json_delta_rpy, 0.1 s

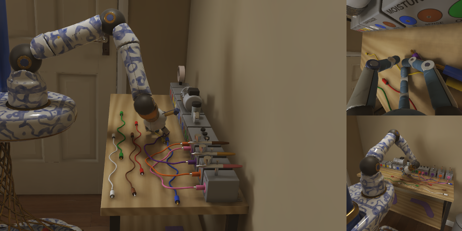R 567 34 23, 33 70 -64, -29 -57 -77, 13, tips 0 -19 147, 5 -1 141, -16 9 146. Base. Camera 405 -1501 660, 13 93 -35, 99 -11 6

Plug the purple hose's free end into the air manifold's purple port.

{"arm": {"grip": 0.20, "index": {"index_x": 4.2, "index_y": 5.6, "index_z": 1.4}}}
